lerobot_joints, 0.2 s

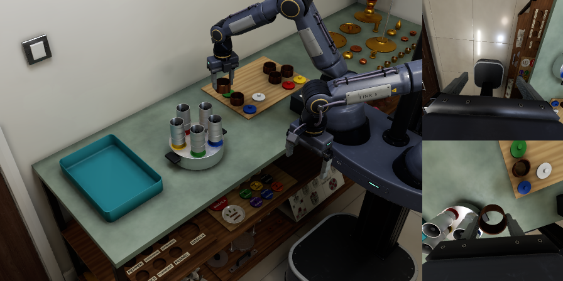R joints 19 20 -55 93 11 56 34, 239 -597 1016, 0 0 -100, -95 31 0, 58. L joints -41 37 -4 79 -14 77 41, 445 -33 1129, 0 0 -100, 0 -100 0, 110. Torso joints 576. Base. Camera 1230 483 2011, -49 -57 -66, -75 66 -2
{"right_j1.pos": 19.2, "right_j2.pos": 19.6, "right_j3.pos": -54.7, "right_j4.pos": 93.1, "right_j5.pos": 10.9, "right_j6.pos": 56.4, "right_j7.pos": 33.7, "right_grip.pos": 53, "left_j1.pos": -40.6, "left_j2.pos": 37.2, "left_j3.pos": -4.5, "left_j4.pos": 78.9, "left_j5.pos": -13.7, "left_j6.pos": 76.6, "left_j7.pos": 41.3, "left_grip.pos": 100, "t1.pos": 576.0, "forward.pos": 0.0, "left.pos": 0.0, "turn_left.pos": 0.0}

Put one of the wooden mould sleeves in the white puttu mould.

{"right_j1.pos": 14.3, "right_j2.pos": 21.8, "right_j3.pos": -53.5, "right_j4.pos": 89.3, "right_j5.pos": 9.7, "right_j6.pos": 59.3, "right_j7.pos": 38.8, "right_grip.pos": 44, "left_j1.pos": -40.5, "left_j2.pos": 37.2, "left_j3.pos": -4.5, "left_j4.pos": 78.9, "left_j5.pos": -13.7, "left_j6.pos": 76.6, "left_j7.pos": 41.3, "left_grip.pos": 100, "t1.pos": 575.9, "forward.pos": -0.2, "left.pos": -0.2, "turn_left.pos": 0.0}
